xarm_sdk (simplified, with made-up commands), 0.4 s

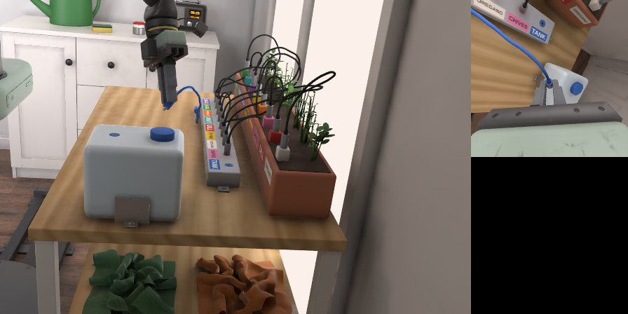R 522 -260 180, 16 -43 -89, 45 -77 46, 13. Base. Camera 540 -1276 470, 12 92 -37, 99 -9 10
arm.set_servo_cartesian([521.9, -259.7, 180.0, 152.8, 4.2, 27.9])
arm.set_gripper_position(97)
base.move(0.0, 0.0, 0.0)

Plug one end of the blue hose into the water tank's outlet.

arm.set_servo_cartesian([506.6, -281.8, 211.0, 153.4, -9.5, 16.4])
arm.set_gripper_position(0)
base.move(0.0, -0.2, 0.0)
